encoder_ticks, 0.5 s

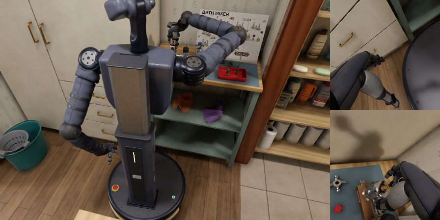R joints 102 39 -96 100 86 -56 24, 571 -78 990, -1 0 -100, 76 65 -1, 43, tips 15 7 125, 15 86 125, 6 45 80, -10 41 64, -21 39 59. L joints -46 13 -13 74 51 14 -36, 68 242 409, 0 0 -100, -100 0 0, 96, tips 15 12 123, 21 -106 124, 4 -106 125, -13 -107 122, -28 -104 102. Torso joints 626. Base. Camera -770 -228 1673, 72 10 -68, 16 -99 1
3209,2492,961,3184,3029,1409,2318,43,15,7,125,15,86,125,6,45,80,-10,41,64,-21,39,59,1521,2199,1902,2892,2629,2212,1644,96,15,12,123,21,-106,124,4,-106,125,-13,-107,122,-28,-104,102,626,0,0,2048

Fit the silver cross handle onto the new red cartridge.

3253,2478,980,3198,3056,1368,2345,22,15,22,125,15,73,126,6,44,75,-10,40,66,-21,39,58,1520,2199,1903,2893,2629,2211,1643,96,15,12,123,21,-106,124,4,-106,125,-13,-107,122,-28,-104,102,626,0,0,2048
